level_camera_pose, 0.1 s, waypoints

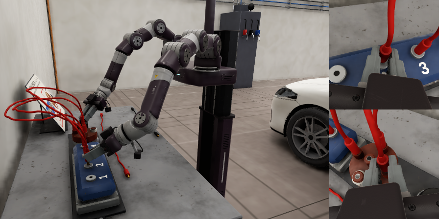R -370 369 1053, -36 55 -75, -90 1 43, 16. L -241 380 714, -83 55 3, 5 1 100, 16. Base. Camera 510, 0 29 96, 100 -2 0
R408592513464555425410501543016 L440595429417555503505501600016 B500500500

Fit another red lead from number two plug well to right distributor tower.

R408594513463555425410500544000 L440598429417555503505501600000 B500501500
